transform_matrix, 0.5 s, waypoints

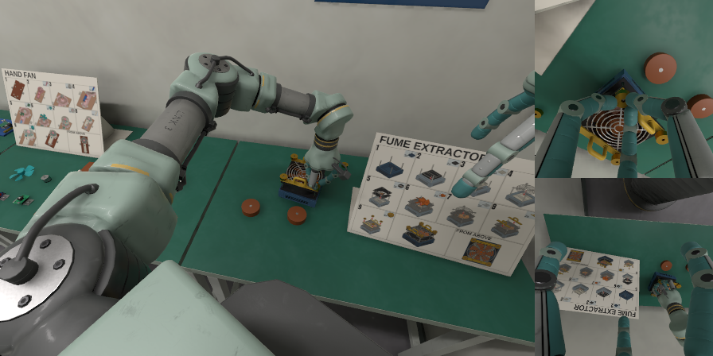R 448 -56 433, 0 0 -100, 0 100 0, 142, tips 0 -82 147, 71 41 147, -71 41 147. L 566 236 107, -1 0 -100, -100 -9 1, 13, tips 0 11 144, 9 -14 144, -15 2 144. Base. Head 38 46. Camera 89 50 645, 54 43 -72, 62 -79 0
right matrix: -1.000 0.003 -0.002 0.448 0.003 1.000 0.000 -0.056 0.002 0.000 -1.000 0.433; gripper: 0.142; thumb: 0.000 -0.082 0.147; index: 0.071 0.041 0.147; middle: -0.071 0.041 0.147
left matrix: 0.091 -0.996 -0.006 0.566 -0.996 -0.091 -0.001 0.236 0.000 0.007 -1.000 0.107; gripper: 0.013; thumb: 0.000 0.011 0.144; index: 0.009 -0.014 0.144; middle: -0.015 0.002 0.144
base: 0.000 0.000 0.000
head: 0.663 0.804

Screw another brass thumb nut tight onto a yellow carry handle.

right matrix: -1.000 0.003 -0.004 0.449 0.003 1.000 0.001 -0.056 0.004 0.001 -1.000 0.433
left matrix: 0.741 -0.671 -0.006 0.567 -0.671 -0.741 0.001 0.235 -0.005 0.003 -1.000 0.109; gripper: 0.034; thumb: 0.000 0.026 0.146; index: 0.022 -0.013 0.147; middle: -0.023 -0.013 0.146
